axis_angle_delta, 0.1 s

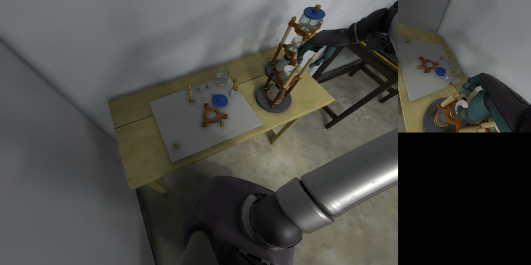R 635 -19 311, 2 10 -99, 17 98 10, 29, tips 14 25 124, 24 69 125, 6 69 125, -10 41 63, -22 40 57. Camera 2 175 749, 42 16 -89, 36 -93 0

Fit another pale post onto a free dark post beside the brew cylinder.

position: 0.1 -0.3 0.0; rotation: -0.95 0.26 -0.18 0.1; gripper: 2.9; thumb: 0.0 0.0 0.0; index: 0.0 0.0 0.0; middle: 0.0 0.0 0.0; ring: 0.0 0.0 0.3; little: 0.0 0.0 0.2
